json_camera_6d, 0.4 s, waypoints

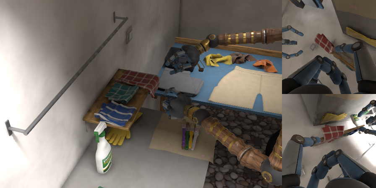R 166 -147 1967, -84 54 1, -27 -41 -87, 84, tips 0 -52 179, -26 0 109, 0 52 179, 16 0 140. L 130 28 1829, -53 -28 80, -3 95 31, 52, tips 0 42 175, -27 0 110, 0 -30 179, 15 0 140. Base. Camera 2206, -1 -81 -59
{"right": {"position": [0.166, -0.147, 1.967], "rotation": [0.469, 0.735, -0.490, -0.270, -0.409, -0.872], "gripper": 0.084, "thumb": [0.000, -0.052, 0.179], "index": [-0.026, 0.000, 0.109], "middle": [0.000, 0.052, 0.179], "ring": [0.016, 0.000, 0.140]}, "left": {"position": [0.130, 0.028, 1.829], "rotation": [0.849, -0.144, 0.508, -0.027, 0.949, 0.314], "gripper": 0.052, "thumb": [0.000, 0.042, 0.175], "index": [-0.027, 0.000, 0.110], "middle": [0.000, -0.030, 0.179], "ring": [0.015, 0.000, 0.140]}, "base": [0.000, 0.000, 0.000]}

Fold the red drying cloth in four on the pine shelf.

{"right": {"position": [0.207, -0.110, 2.013], "rotation": [0.371, 0.697, -0.614, -0.165, -0.601, -0.782], "gripper": 0.085, "thumb": [0.000, -0.052, 0.179], "index": [-0.026, 0.000, 0.113], "middle": [0.000, 0.052, 0.179], "ring": [0.023, 0.000, 0.129]}, "left": {"position": [0.130, 0.028, 1.830], "rotation": [0.849, -0.144, 0.509, -0.027, 0.949, 0.314], "gripper": 0.052, "thumb": [0.000, 0.041, 0.175], "index": [-0.026, 0.000, 0.114], "middle": [0.000, -0.030, 0.179], "ring": [0.021, 0.000, 0.129]}, "base": [0.000, 0.000, 0.000]}
